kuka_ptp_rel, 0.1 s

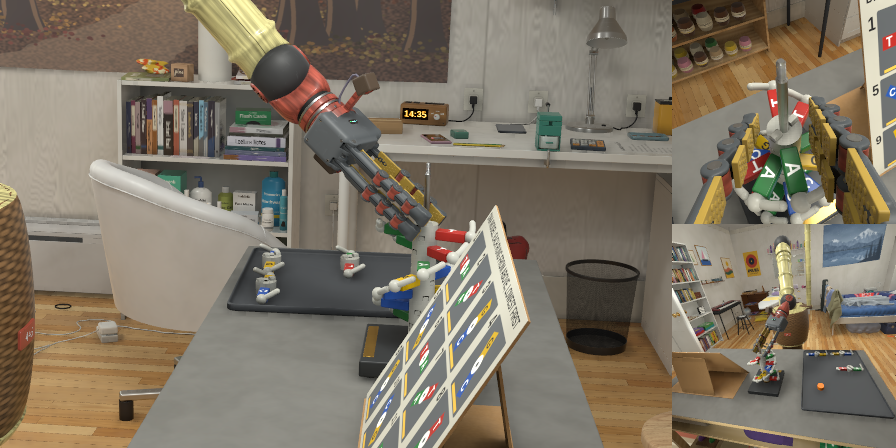R joints -10 -7 76 68 81 -31 124, 731 -22 201, 71 -40 -58, -48 -88 1, 45. Torso joints 287. Camera 696 -1428 527, -5 97 -24, 100 6 3

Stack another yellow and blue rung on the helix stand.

PTP_REL {A1 -0.52, A2 -1.45, A3 -0.36, A4 1.60, A5 0.79, A6 -0.33, A7 -0.49}
